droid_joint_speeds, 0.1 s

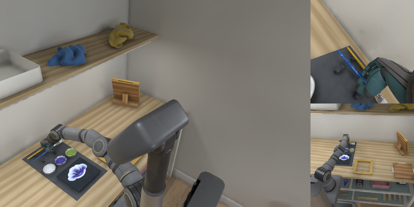R joints 23 78 45 42 -47 36 1, 712 -46 31, -2 -1 -100, 99 11 -2, 1, tips 15 29 90, 15 48 91, 5 38 54. Torso joints 546. Base. Camera -180 433 1049, 38 -72 -58, -84 -53 10

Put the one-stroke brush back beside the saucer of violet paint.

[-0.25, 0.01, -0.24, -0.20, -0.05, 0.39, 0.37, 1.00, 0.000, 0.000, 0.000, 0.000, 0.000, 0.000, 0.000, 0.000, 0.000, 0.000, 0.000, 0.000, 0.00]
